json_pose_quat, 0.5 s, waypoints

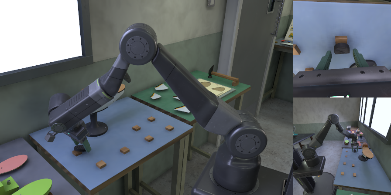R 625 142 26, 0 -36 -93, 99 -13 6, 57. Base. Camera -25 774 647, 45 -79 -42, -86 -50 2
{"arm": {"position": [0.625, 0.142, 0.026], "rotation": [0.141, 0.742, 0.644, -0.120], "gripper": 0.057}, "base": [0.000, 0.000, 0.000]}

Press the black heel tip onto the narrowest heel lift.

{"arm": {"position": [0.625, 0.142, 0.025], "rotation": [0.141, 0.742, 0.645, -0.119], "gripper": 0.037}}
